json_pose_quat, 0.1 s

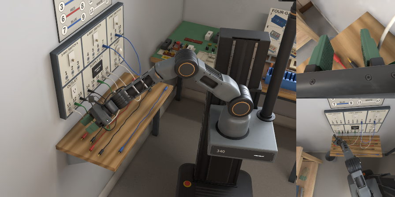R 234 -651 111, 54 -69 -48, -77 -64 5, 46. Base. Camera 1388 -236 1213, -78 -10 -62, -15 99 3
{"arm": {"position": [0.234, -0.651, 0.111], "rotation": [0.234, 0.785, -0.355, 0.451], "gripper": 0.046}, "base": [0.000, 0.000, 0.000]}

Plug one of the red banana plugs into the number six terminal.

{"arm": {"position": [0.210, -0.670, 0.081], "rotation": [0.239, 0.782, -0.363, 0.447]}}
